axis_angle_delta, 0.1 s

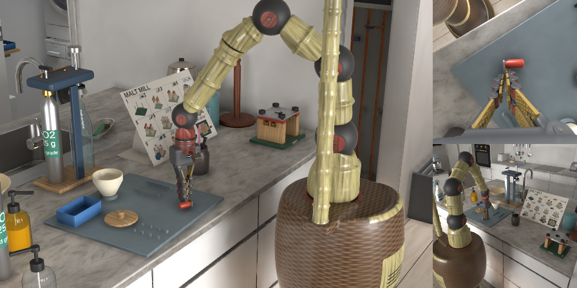R 462 200 39, 0 0 -100, 36 93 0, 4. Base. Camera -794 1714 990, 56 -75 -36, -80 -60 0

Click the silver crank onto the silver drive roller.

position: -0.1 0.0 1.7; rotation: -0.05 0.98 -0.18 0.1; gripper: 0.0
base: 0.0 0.0 0.0
